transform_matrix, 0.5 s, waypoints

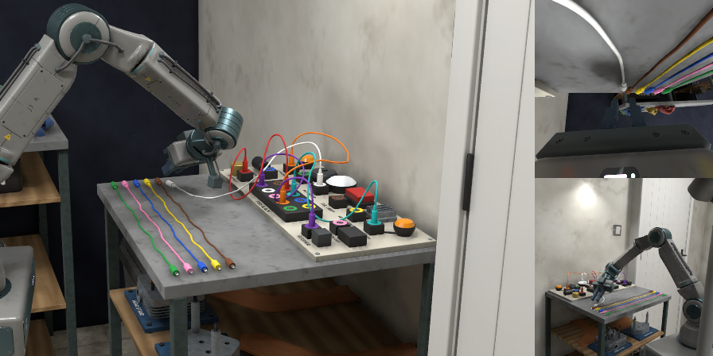R 470 297 43, -40 71 -58, -87 -49 0, 18. Base. Camera 314 -1588 606, 18 94 -29, 98 -19 2
matrix: 0.282 -0.872 -0.400 0.470 -0.502 -0.489 0.713 0.297 -0.818 0.000 -0.575 0.043; gripper: 0.018
base: 0.000 0.000 0.000

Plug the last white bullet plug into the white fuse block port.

matrix: 0.250 -0.901 -0.354 0.469 -0.518 -0.434 0.737 0.296 -0.818 -0.001 -0.575 0.015
